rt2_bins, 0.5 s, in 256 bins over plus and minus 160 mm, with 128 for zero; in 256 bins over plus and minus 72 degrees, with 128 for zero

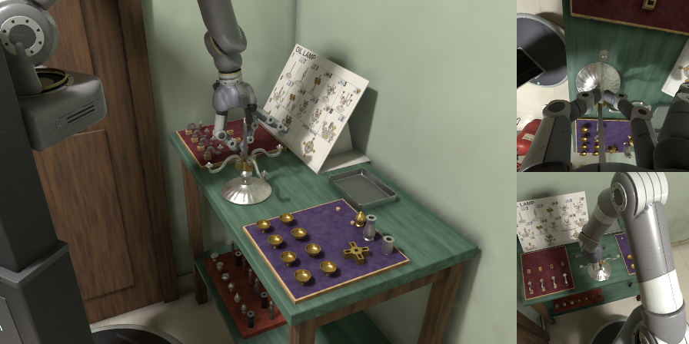R 467 -224 132, 1 -10 -99, 82 -57 7, 0, tips 0 -14 174, 30 125 157, 0 9 177, -30 127 155. Base. Camera -516 -772 712, 77 38 -51, 44 -90 -1

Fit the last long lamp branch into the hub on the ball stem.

0 127 128 125 128 128 128 255 128 128 128 128 128 128 128 128 128 128 128 128 128 128 128
